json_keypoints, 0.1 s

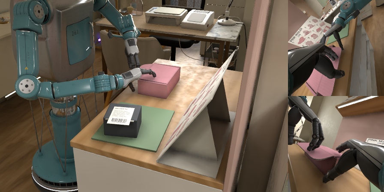R 494 -61 877, 22 73 -65, 66 37 65, 96, tips 15 -11 123, 21 105 124, 4 105 126. L 407 20 897, 7 -1 -100, -67 74 -5, 50, tips 15 -15 125, 21 -79 126, 4 -82 126. Base. Camera 980 -1252 1486, -33 82 -47, 93 38 1
{"right": {"points": [466.9, -148.7, 955.0, 455.3, -82.9, 839.6, 532.3, -39.7, 914.9], "thumb": [14.8, -11.4, 123.2], "index": [21.1, 104.9, 124.5], "middle": [4.1, 104.8, 126.3]}, "left": {"points": [399.4, 21.5, 1016.5, 383.6, 45.7, 894.9, 430.9, -6.0, 898.7], "thumb": [14.7, -15.0, 124.5], "index": [20.7, -78.7, 125.9], "middle": [3.7, -81.7, 125.6]}, "base": [0.0, 0.0, 0.000]}

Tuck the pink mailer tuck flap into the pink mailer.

{"right": {"points": [477.5, -162.2, 994.7, 454.9, -113.0, 872.9, 533.4, -56.1, 936.5], "thumb": [14.8, -12.7, 123.6], "index": [21.0, 105.6, 124.6], "middle": [4.6, 106.4, 126.1]}, "left": {"points": [400.5, 21.2, 1015.1, 382.0, 48.0, 893.5, 433.3, -8.1, 897.2], "thumb": [14.7, -12.8, 124.5], "index": [20.7, -79.7, 125.9], "middle": [4.7, -88.7, 125.5]}}
